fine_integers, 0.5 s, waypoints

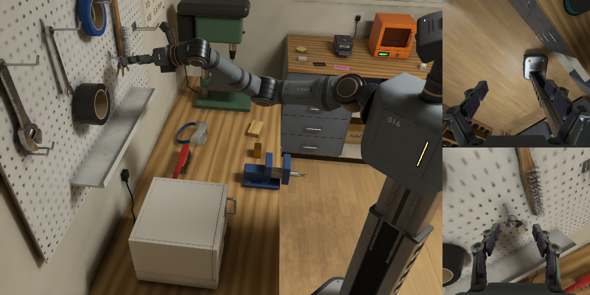R 552 -708 634, 51 -82 -28, -84 -40 -37, 66. L 403 336 512, 0 0 -100, 0 -100 0, 106. Camera 1007 326 1146, -48 -62 -62, -79 61 1
55164,-70801,63427,17175,-14600,16177,6636,40300,33578,51182,-31404,1,47,10600

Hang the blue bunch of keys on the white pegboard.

50404,-63943,64122,16308,-15135,15656,6636,40185,33639,51203,-31416,1,11,10600
